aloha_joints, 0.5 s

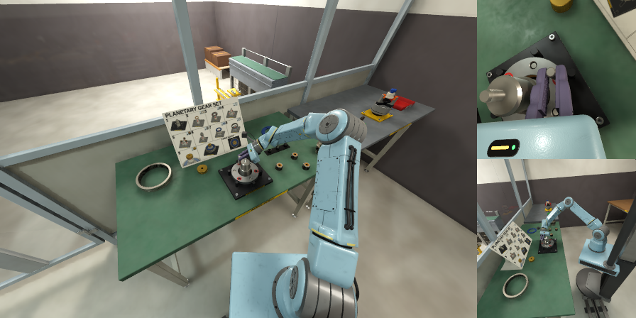R joints 18 55 36 92 20 60 43, 596 193 99, -16 82 -56, 98 18 -1, 10. Torso joints 543. Base. Head 2 46. Camera 20 187 672, 70 2 -72, 3 -100 0
[0.321, 0.956, 0.623, 1.598, 0.344, 1.056, 0.756, 0.14, 0.543, 0.000, 0.000, 0.000, 0.028, 0.801]

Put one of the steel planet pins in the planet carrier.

[0.319, 0.978, 0.618, 1.599, 0.350, 1.038, 0.743, 0.01, 0.543, 0.000, 0.000, 0.000, 0.028, 0.801]
